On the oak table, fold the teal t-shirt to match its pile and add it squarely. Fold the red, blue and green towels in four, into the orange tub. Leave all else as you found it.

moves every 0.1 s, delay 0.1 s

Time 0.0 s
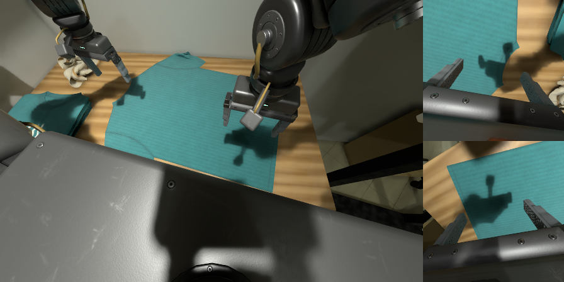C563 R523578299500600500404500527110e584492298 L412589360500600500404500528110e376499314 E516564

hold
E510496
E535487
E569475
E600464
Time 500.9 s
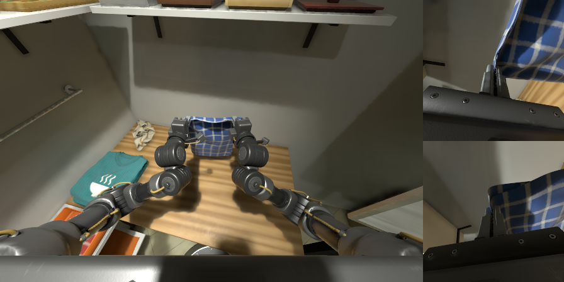C548 R523598371486514598500599486003e577632285 L475598371514514598500599486003e420627296 E500549

B502500573
B502500577
B503500578
B503500582
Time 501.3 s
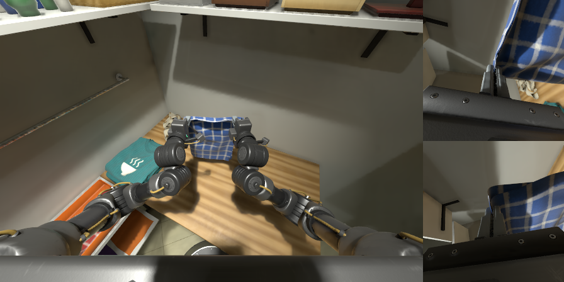C548 R524598371486514598500599486003e578632285 L475598371514514598500599486003e420627297 E500549

B502500582
R499499499 B502500583
B503500583
B503500585
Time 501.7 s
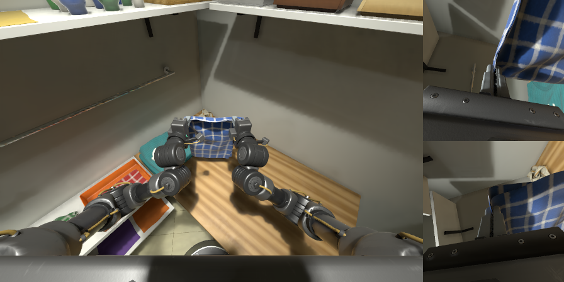C548 R524598371486514598500599486003e578632285 L475598371515514598500599486003e421627297 E500549

B503500584
B502500583
B502500582
B503500581
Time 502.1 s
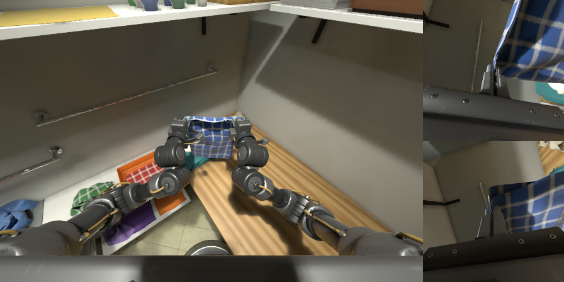C548 R523598371486514598500599486003e578632285 L475598371515514598500599486003e420627296 E500549

B503500579
B502500576
B502500573
B502500569
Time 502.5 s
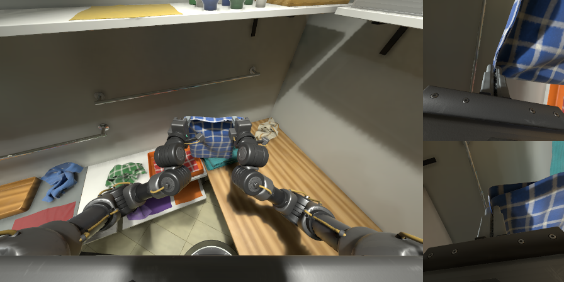C548 R523598371486514598500599486003e578632285 L475598371515514598500599486003e420627296 E500549

B502500566
B502500563
B502500558
B502500551
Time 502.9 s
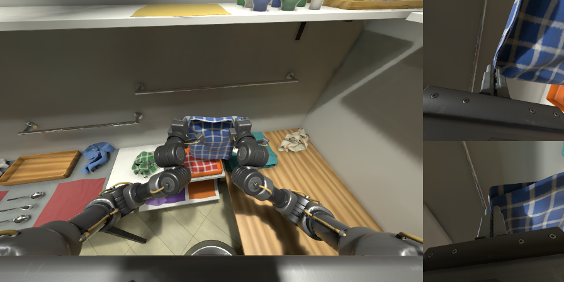C548 R523598371486514598500599486003e577632286 L475598371515514598500599486003e420627296 E500549

L501500500 B502500547
R502500499 B501500541
B501500536
B501500530
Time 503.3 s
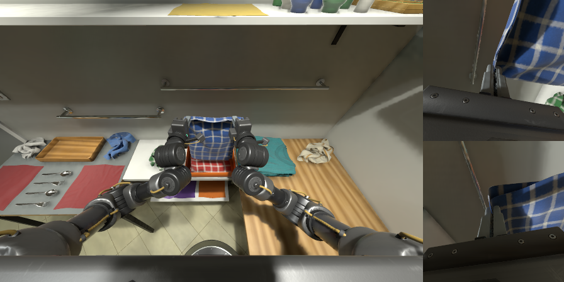C548 R524598371486514598500599486003e577632286 L475598371515514598500599486003e419627295 E500549

L501499500 B501500524
B501500518
R502500500 L502500500 B501500512
B500500506
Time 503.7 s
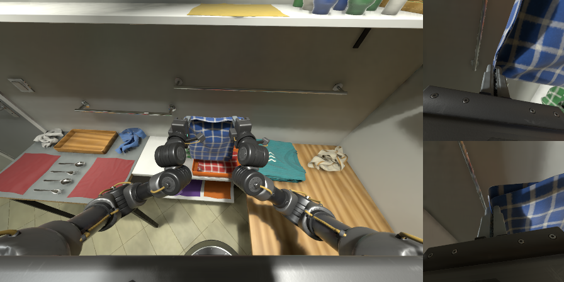C548 R524598371486514598500599486003e577632287 L475598371515514598500599486003e419627295 E500549

hold
hold
hold
hold
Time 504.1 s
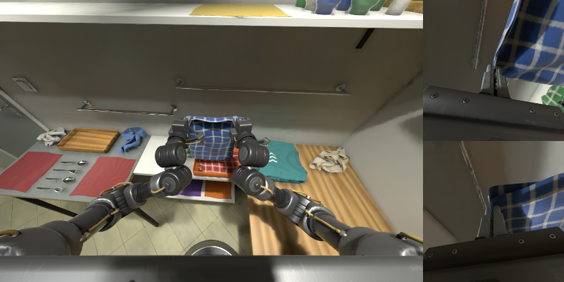C548 R524598371486513598500599486003e577632288 L476598371514514598500599486003e419627295 E500549

hold
hold
hold
hold
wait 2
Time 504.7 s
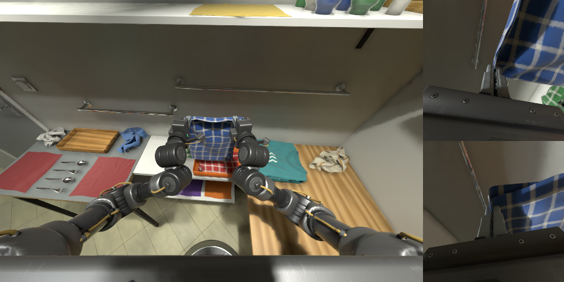C548 R524598371486514598500599486003e577632287 L476598371514514598500599486003e419627295 E500549

R505500494502501500500 L505499495502500500500e507508491
R510499486504501500500e501511480 L510499489504501500500e514516481
R516499476507502500500e502518467 L516499481507502500500e519523470
R519499470509503499500e506518462 L519499475509502500500e519525461
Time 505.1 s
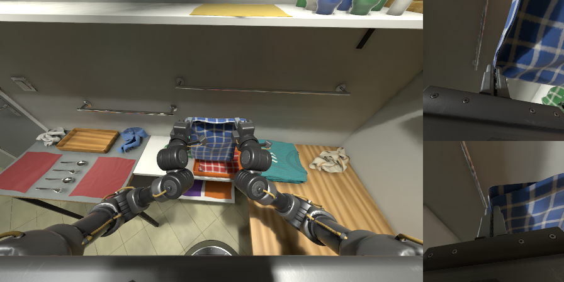C548 R527598367487510599500599489003e577633284 L478598369515510598500599489003e422630291 E500549

R518500467510503499500e512515461 L519500472510503499500e514523459
R515501467510503500500e515512462 L516501471511503499500
R510503467511503500500e514511461 L511503470511503499500
R506505466512503499500e514509461 L506505469512503499500
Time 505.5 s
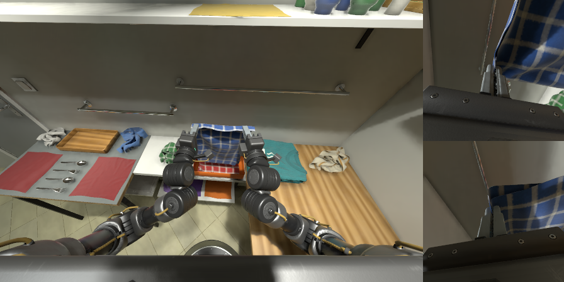C548 R533598355491497600500600503003e581640269 L485598358519497598500600503003e427639277 E500549

R502507467512502499500e514506463 L502507469511502499500
R499509470510501499500e515503468 L500509471510501500500
R499514478508500500500 L500514478508500500500
R500520487506500500500 L500520487506500500500
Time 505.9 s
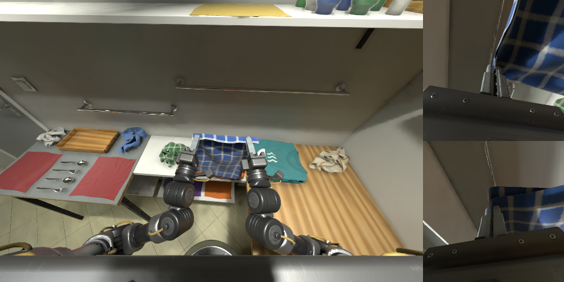C548 R534601342493483598502599517003e587643254 L486601346521483596501599517003e421642266 E500549

R500524495 L500524495
R500525501499500500500 L499526501499500500500
R500523505496500500500 L500523505496500500500
R501519509493500500500 L500519509493500500500
